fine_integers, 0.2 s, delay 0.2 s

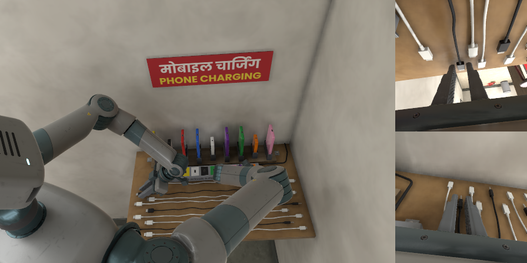R 664 -404 870, 36 -83 -42, -92 -40 0, 16. L 431 123 871, -28 61 -74, -91 -41 0, 23. Base. Camera -13 -384 1962, 59 29 -76, 38 -92 -6
66434,-40373,86994,18742,-12318,11914,1594,43064,12267,87123,-21950,14211,8486,2322,0,0,0

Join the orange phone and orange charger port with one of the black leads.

66357,-40513,86354,18761,-12318,11917,1594,42942,12436,86548,-21942,14218,8449,2322,3,5,0
